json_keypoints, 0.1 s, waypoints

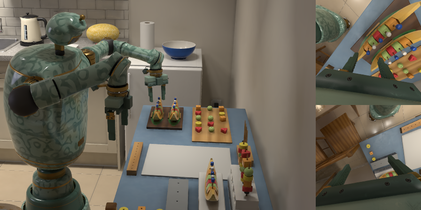R 454 -344 1130, 0 0 -100, 0 100 0, 110. L 372 462 933, 9 -10 -99, 75 66 0, 58. Base. Camera 901 -1559 1721, -23 90 -37, 97 25 1
{"right": {"points": [453.7, -343.7, 1249.7, 454.1, -408.9, 1129.8, 453.9, -278.9, 1129.6]}, "left": {"points": [361.4, 473.4, 1052.4, 400.9, 487.5, 933.5, 342.8, 436.2, 933.4]}, "base": [0.0, 0.0, 0.000]}

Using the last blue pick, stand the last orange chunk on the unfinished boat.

{"right": {"points": [454.2, -343.8, 1249.6, 454.2, -409.0, 1129.7, 454.1, -279.0, 1129.5]}, "left": {"points": [362.3, 478.2, 1076.0, 401.9, 492.0, 957.0, 343.7, 440.4, 957.1]}, "base": [-0.3, -0.1, 0.001]}
